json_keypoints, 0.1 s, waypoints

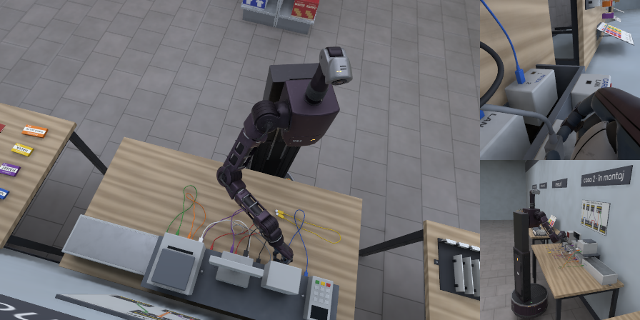R 541 -113 966, 64 -24 -73, 32 95 -2, 6, tips 17 25 91, 15 50 93, 5 38 53, -9 36 46, -19 36 42. Base. Camera 631 -369 2210, -42 10 -90, 11 99 6
{"arm": {"points": [464.2, -84.3, 1053.3, 537.1, -125.0, 966.2, 545.4, -100.5, 965.5], "thumb": [16.5, 25.3, 90.9], "index": [15.5, 49.8, 92.9], "middle": [5.3, 37.9, 52.5], "ring": [-8.6, 35.7, 46.5], "little": [-18.5, 35.7, 42.3]}, "base": [0.0, 0.0, 0.000]}

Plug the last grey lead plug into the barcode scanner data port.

{"arm": {"points": [462.2, -82.8, 1052.8, 534.0, -127.4, 966.1, 544.3, -97.8, 965.2], "thumb": [15.3, 21.0, 90.9], "index": [15.3, 54.0, 93.2], "middle": [5.3, 36.9, 53.4], "ring": [-8.0, 34.2, 47.8], "little": [-18.2, 35.7, 42.3]}, "base": [0.2, -0.6, 0.000]}
